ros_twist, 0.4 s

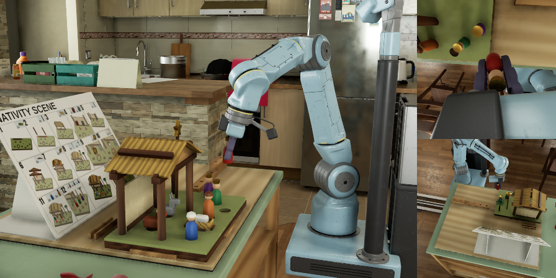R 313 389 143, 25 6 -97, 26 -97 0, 24. Base. Camera -1 1565 446, 29 -93 -21, -95 -30 0

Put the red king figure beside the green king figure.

twist: {linear: {x: -0.065, y: 0.202, z: -0.085}, angular: {x: 0.00, y: 0.00, z: 0.00}}
gripper: {position: 0.014}
cmd_vel: {linear: {x: 0.000, y: 0.000}, angular: {z: 0.000}}
